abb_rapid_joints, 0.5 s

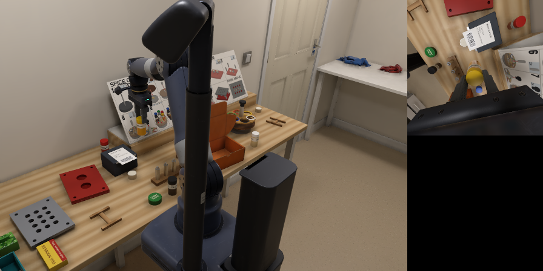R joints 16 35 71 0 75 80, 538 -138 253, -1 -1 -100, 99 -10 -1, 36. Torso joints 583. Base. Camera -474 599 902, 57 -64 -50, -73 -69 5
MoveAbsJ [16.1,34.7,70.6,-0.4,74.9,79.9], vmax, fine, tool0;
g_MoveTo 36.4;
Set_torso [582.9];
Set_base [0.0,0.0,0.0];

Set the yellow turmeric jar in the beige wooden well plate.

MoveAbsJ [16.1,34.7,70.6,-0.3,75.0,80.0], vmax, fine, tool0;
g_MoveTo 25.2;
Set_base [21.1,-130.8,0.1];
